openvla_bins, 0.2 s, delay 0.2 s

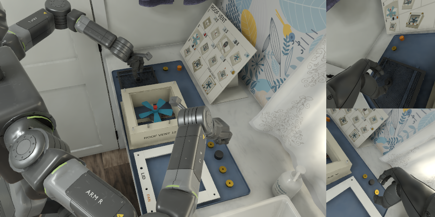R 149 108 818, -2 67 74, 80 -43 42, 38, tips 15 20 124, 24 73 125, 6 73 125, -10 41 66, -21 39 60. L -119 -166 1178, -2 68 73, -27 70 -66, 32, tips 15 -24 125, 24 -70 125, 7 -71 125, -10 -40 66, -21 -39 60. Base. Camera 822, 2 -68 -74

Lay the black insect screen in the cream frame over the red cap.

128 128 128 128 128 128 101 128 128 128 128 128 128 128 128 128 128 128 128 128 128 128 128 135 135 128 128 128 85 128 128 128 128 128 128 128 128 128 128 128 128 128 128 128 128 128 128
